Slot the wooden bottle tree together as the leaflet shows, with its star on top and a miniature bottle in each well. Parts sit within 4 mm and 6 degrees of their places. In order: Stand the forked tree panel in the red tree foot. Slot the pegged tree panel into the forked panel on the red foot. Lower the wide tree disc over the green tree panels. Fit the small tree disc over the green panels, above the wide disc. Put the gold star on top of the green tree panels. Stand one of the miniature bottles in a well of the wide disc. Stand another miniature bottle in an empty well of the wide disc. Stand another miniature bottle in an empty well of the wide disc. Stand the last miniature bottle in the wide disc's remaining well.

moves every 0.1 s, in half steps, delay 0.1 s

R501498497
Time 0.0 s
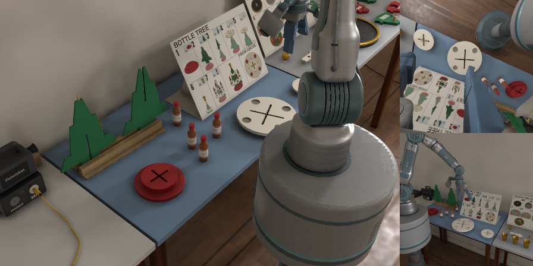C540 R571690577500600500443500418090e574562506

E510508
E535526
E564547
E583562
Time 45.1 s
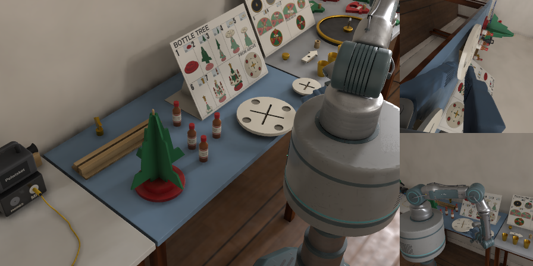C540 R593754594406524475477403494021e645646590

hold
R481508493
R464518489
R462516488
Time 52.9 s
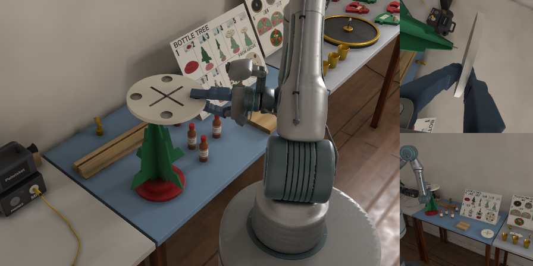C540 R493684509401499511501400501011e557591488

hold
hold
hold
hold
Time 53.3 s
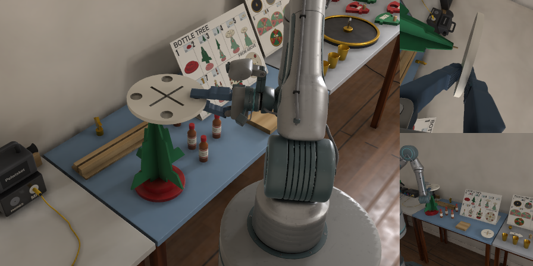C540 R493684509401499511501400501011e557591488

R482488486500502502500
R463482476500504500500
R455488479502506498500
R464498487
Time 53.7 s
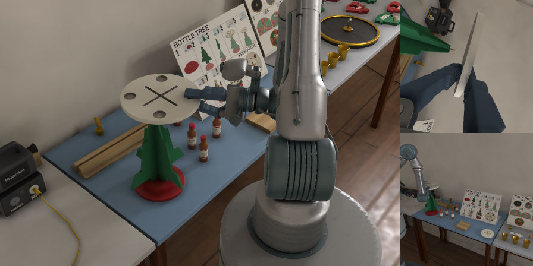C540 R488683507401500513500400501011e554589487

R481512495500502500500
R495520497
R501516496
R499506496
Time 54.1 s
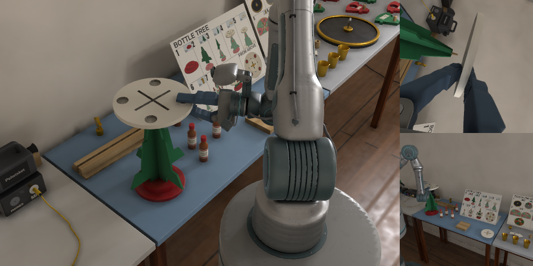C540 R484686506401501515499400501011e549590488

R499500496
hold
hold
R499506496
R499514496
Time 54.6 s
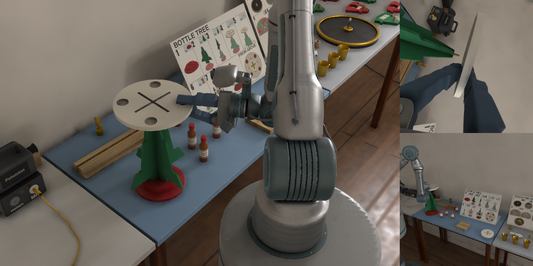C540 R484687506401501515499400501011e549592489

R499514496
R499510496
R499514496
R502518498
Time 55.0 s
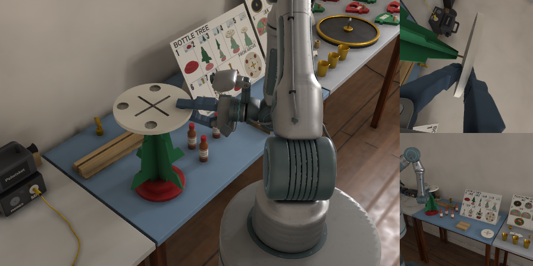C540 R484691506401501515499400501011e549595492

R502518498
R502514498
R499512496
R499510496
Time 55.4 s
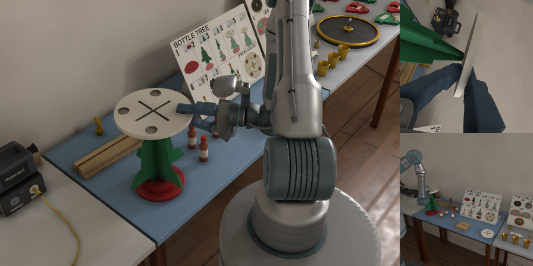C540 R484695506401501515499400501011e549599495

R502504498
R502500498
hold
hold
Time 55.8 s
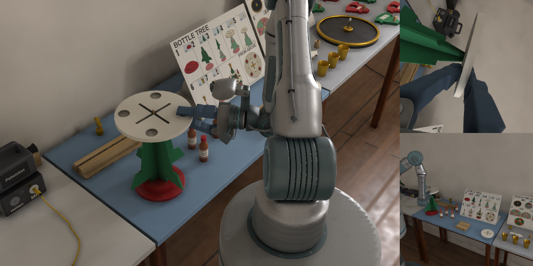C540 R484697506401501515499400501011e549601496

hold
R501506496
R501518496500502502500
R502534498
R502546498
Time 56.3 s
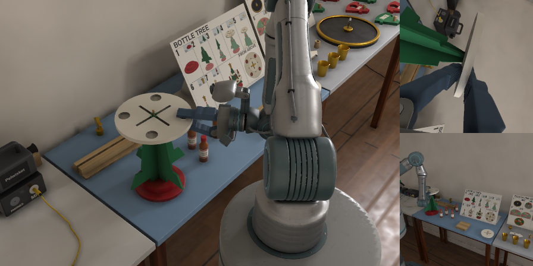C540 R484699505401501515499400501011e549604498

R501562496
R501572496500502502500
R502576498
R502574498
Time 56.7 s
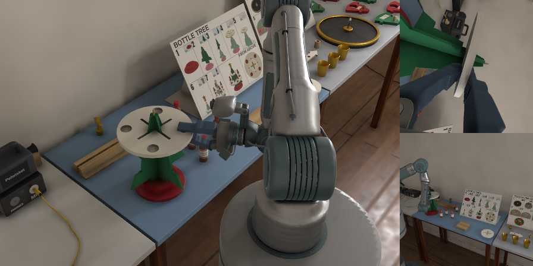C540 R484713505401500516500400501011e549618505

R501572496
R501566496
R501554496
R502540498
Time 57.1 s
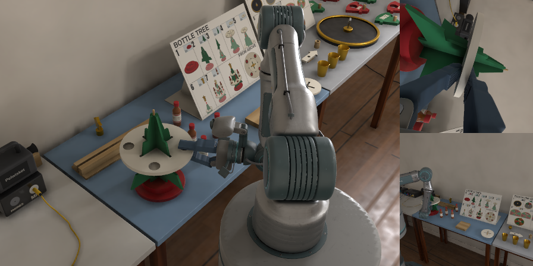C540 R484729505401500516500400501011e550636511

R502528498
R502520498
R502512498
R500508498
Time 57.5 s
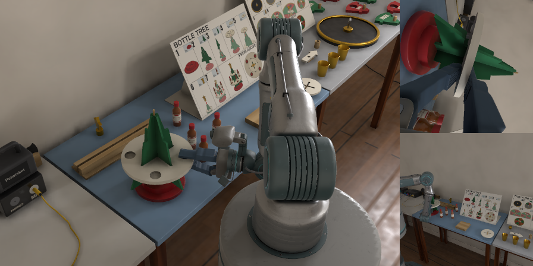C540 R485737505401500516500400501011e550644512

R500504498
R499502496
hold
R502498498
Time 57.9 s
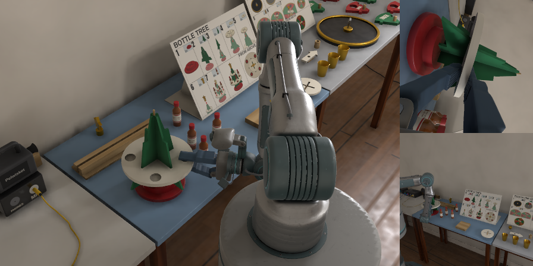C540 R485739505401500516500400501011e550645512

hold
hold
hold
R500498498500500498510
hold
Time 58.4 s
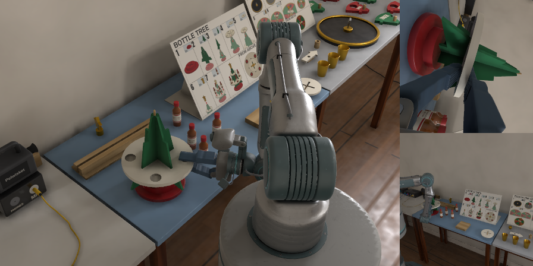C540 R485739505401500516500400501011e550646512

R501498496500500500500
hold
R502496498
R502494498
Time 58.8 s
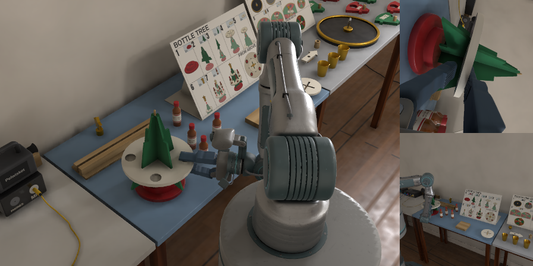C540 R485739505401501516499400501021e550645512

R501494496
R501494496
hold
hold
